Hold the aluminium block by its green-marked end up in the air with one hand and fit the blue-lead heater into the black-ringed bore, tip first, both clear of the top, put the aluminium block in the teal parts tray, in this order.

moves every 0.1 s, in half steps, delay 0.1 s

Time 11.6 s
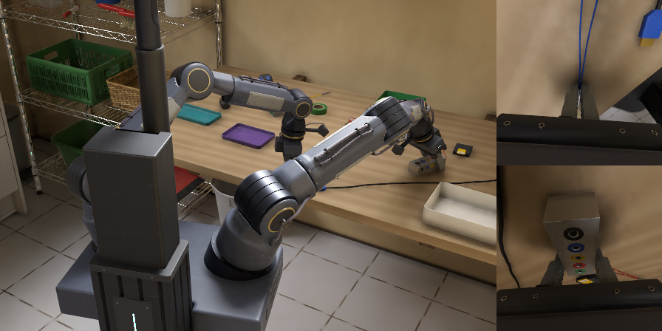C531 R639732644546585527449500586040e578657562 L526733628489599500504500400005e463647601

R488468497500508500500 L475414497
R471470495500520500500 L473400495500498498500
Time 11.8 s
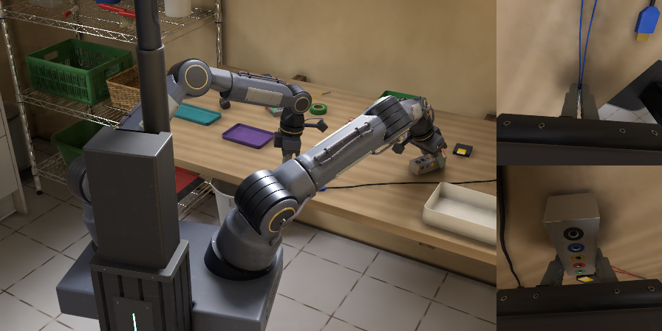C531 R638730644546585526451500587040e577655562 L525726628490599500504500400005e460642600

R455478493500534500500 L473404497499498494500
R436490490500548500500 L482436498500498486500
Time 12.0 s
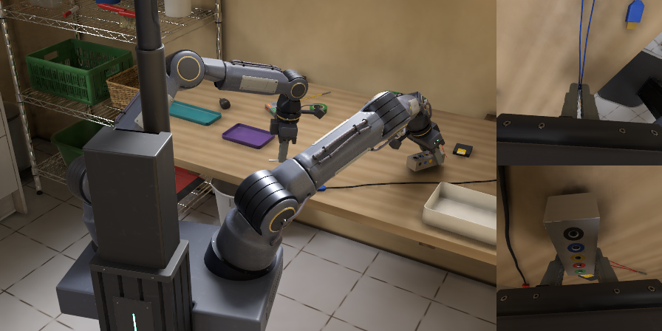C531 R636728643547585523456500590040e576653562 L523717627490600500505500400005e457639599

R420494486500556500500 L490468501501496476500
R409496483498558500500 L500492502502494466500
